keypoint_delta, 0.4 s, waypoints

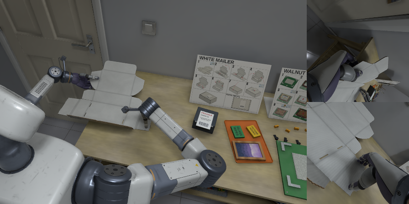R -23 876 723, 1 100 2, -3 -2 100, 82, tips 15 0 125, 21 96 126, 4 97 125, -12 96 121, -28 95 107. L -300 829 968, 99 -9 -9, -13 -86 -50, 0, tips 15 -37 124, 21 -52 124, 4 -51 125, -13 -50 122, -27 -49 109. Base. Camera 894, 1 72 69, 100 -2 0

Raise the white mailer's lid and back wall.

R498503500500499501498503492t500499500i500499500m500499500r500500500l499501499 L500500499495470484504530519t500522500i500478501m500478500r499470501l499474501
